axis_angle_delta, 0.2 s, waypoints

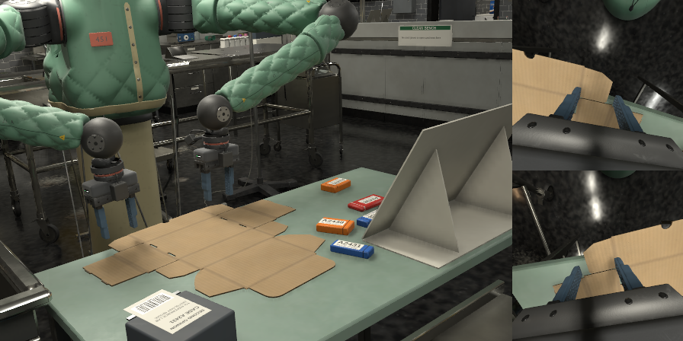R 733 -156 45, -2 5 -100, -31 95 5, 60. L 642 117 46, 2 -5 -100, -31 95 -5, 60. Base. Camera 1934 -335 504, -88 38 -28, 42 91 -6

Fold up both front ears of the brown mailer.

right position: 0.0 0.2 -2.4; rotation: 0.00 0.21 0.98 0.4
left position: 0.0 0.2 -2.4; rotation: -0.28 0.96 0.00 0.6
base: 0.0 0.0 0.0
